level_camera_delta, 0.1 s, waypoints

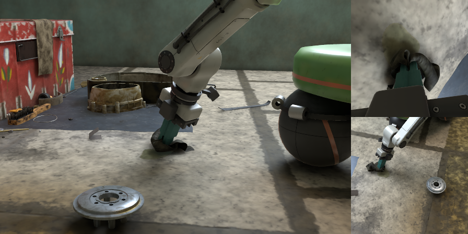R -21 296 937, -33 90 30, -66 -44 60, 4. Camera 326, 0 25 97, 100 -1 0

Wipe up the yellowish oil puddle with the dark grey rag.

R495510485500500500497
